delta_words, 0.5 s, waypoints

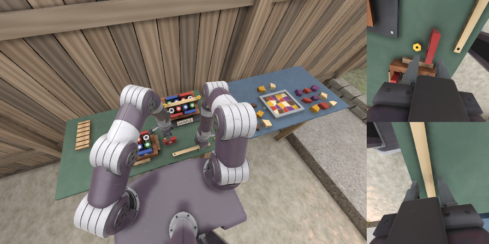R 112 860 338, -1 100 0, -31 0 95, 44. L -108 788 377, -1 100 -1, 36 -1 -93, 39. Base. Camera 903, 0 85 52, 100 0 0

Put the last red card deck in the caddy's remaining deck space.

R right 1 down 4 away 2 tipaway 0 L right 15 down 23 near 3 cw 2 B500500500
